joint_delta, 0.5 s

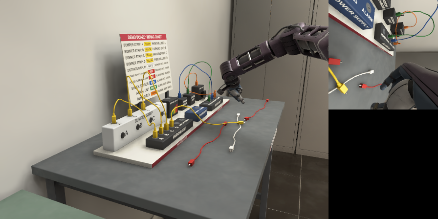R joints 50 101 -84 73 54 -73 59, 136 -725 115, -64 -6 -77, 12 -99 -3, 16, tips 13 19 105, 13 59 106, 6 36 62, -8 34 55, -18 32 50. Torso joints 671. Base. Camera 552 448 396, -6 -96 -26, -100 7 -1

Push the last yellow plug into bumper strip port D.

R450423420413525604566501t500500500i499500500m500500500r500500500l500500500 B500500500
